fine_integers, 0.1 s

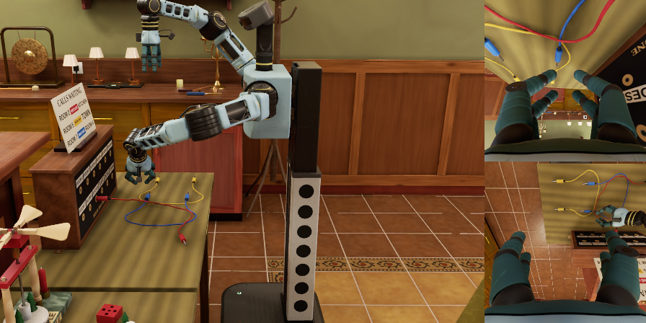R 471 -54 479, 0 0 -100, 0 100 0, 112, tips 19 -66 131, 19 66 131, -19 66 131, -19 -66 131. L 501 141 107, 9 -61 -79, 99 14 0, 23, tips 18 20 131, 19 -20 131, -19 -19 131, -19 19 131. Base. Camera 165 1859 749, -2 -95 -32, -100 2 1
47139,-5371,47862,13,-31403,57,11170,1857,-6584,13116,1857,6568,13122,-1857,6568,13122,-1857,-6568,13122,50095,14069,10705,16897,19524,-5817,2327,1842,1969,13086,1857,-1978,13058,-1857,-1937,13103,-1857,1934,13132,0,0,0

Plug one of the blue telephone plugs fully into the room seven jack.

47151,-5389,47834,11,-31389,43,11170,1857,-6583,13116,1857,6567,13123,-1857,6567,13123,-1857,-6567,13123,49303,12038,8704,18818,18023,-6499,2324,1905,2018,13004,1857,-2022,13028,-1857,-1908,13125,-1857,1907,13108,3,1,-1
